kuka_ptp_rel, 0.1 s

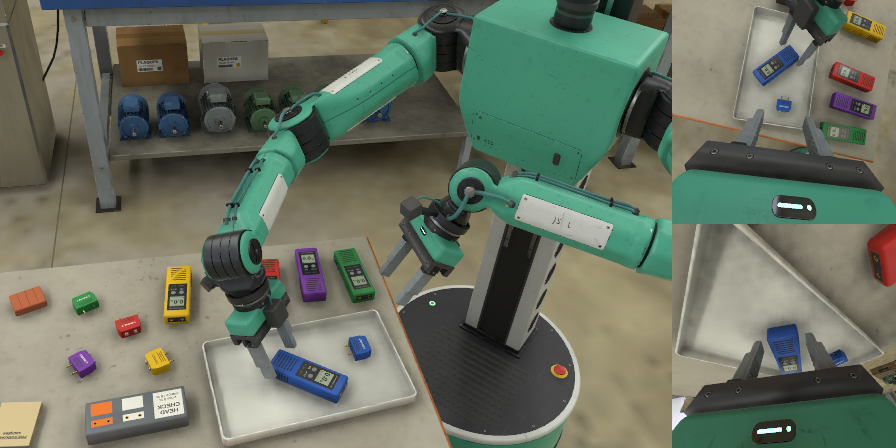R joints 73 16 -64 46 86 -87 103, 773 -118 37, -9 39 -92, -98 -21 1, 62. L joints 89 28 -86 105 69 -71 45, 622 -1 165, 41 -30 -86, -58 -81 1, 58. Torso joints 623. Camera 1350 352 929, -65 -43 -63, -59 80 6

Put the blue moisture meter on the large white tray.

R: PTP_REL {A1 1.12, A2 0.26, A3 0.59, A4 0.76, A5 0.16, A6 -1.47, A7 0.93}
